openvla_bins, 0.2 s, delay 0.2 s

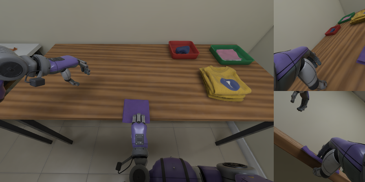R -2 150 531, 0 -23 97, 0 -97 -23, 28, tips 16 25 124, 21 69 126, 4 68 125, -13 66 122. L -240 -59 465, 12 45 88, -49 80 -35, 49, tips 15 -15 124, 21 -79 125, 3 -80 126, -13 -80 122. Base. Head 0 52. Camera 506, 0 -62 -78

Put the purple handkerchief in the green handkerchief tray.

128 127 127 128 128 128 40 128 130 128 128 125 128 128 126 128 128 126 128 128 128 128 128 128 128 131 128 128 128 128 128 128 128 128 128 128 128 128 128 128 128 128 128
